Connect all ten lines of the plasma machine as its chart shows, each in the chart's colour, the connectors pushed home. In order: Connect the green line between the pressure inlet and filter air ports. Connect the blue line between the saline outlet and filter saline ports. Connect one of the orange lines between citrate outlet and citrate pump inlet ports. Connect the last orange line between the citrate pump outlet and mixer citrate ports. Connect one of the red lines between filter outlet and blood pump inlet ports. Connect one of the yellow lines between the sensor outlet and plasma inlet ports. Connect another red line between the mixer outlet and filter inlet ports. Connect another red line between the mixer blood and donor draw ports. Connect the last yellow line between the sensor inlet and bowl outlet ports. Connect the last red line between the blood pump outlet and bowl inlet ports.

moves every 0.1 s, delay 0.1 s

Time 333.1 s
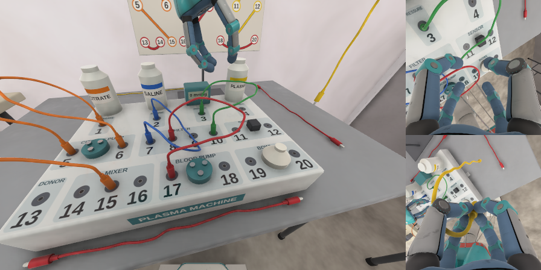C540 R594462328475596512530520407006t500490619i510500620m500509619r491500619e631427254 L509514323543590493574469560042t500528623i528500623m500472623r472500623e422452297 E500541

R480468488500514500500
R476480486500515500500e495487493
R473491484500517500500
R469496481500518501500
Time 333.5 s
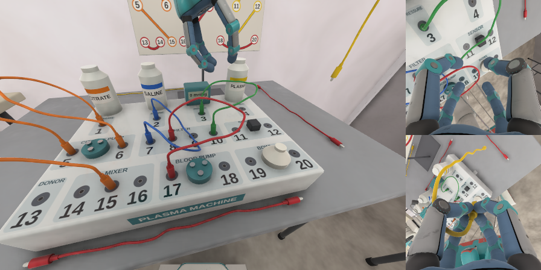C540 R586449323479596517510520402006t500490619i510500620m500509619r491500619e629421252 L509514323543590493574469560042t500528623i528500623m500472623r472500623e422452297 E500541

R466498480500518501500
R464498479500518501500
R463498479500518500500
R463498479500516500500e486484500
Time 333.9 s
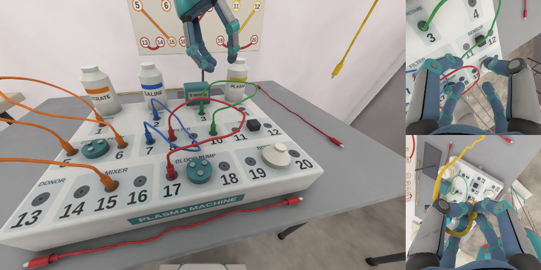C540 R572448315484596523483520404006t500490619i510500620m500509619r491500619e627417250 L509514323543590493574469560042t500528623i528500623m500472623r472500623e422452297 E500541

R465499480499515501500e484483500
R469499482499513501500
R472499484500512500500
R476498486500510500500
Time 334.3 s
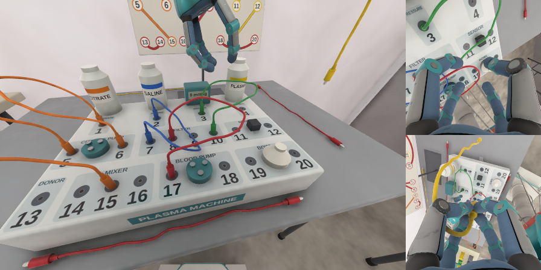C540 R557448307489596525461519410006t500490619i510500620m500509619r491500619e620410250 L509513323543590493574469560042t500528623i528500623m500472623r472500623e422452297 E500541

R480498488500508501500
R484499490500507501500 L503498498
R487502492500506500500 L508498496
R491509494500504500500 L519498492
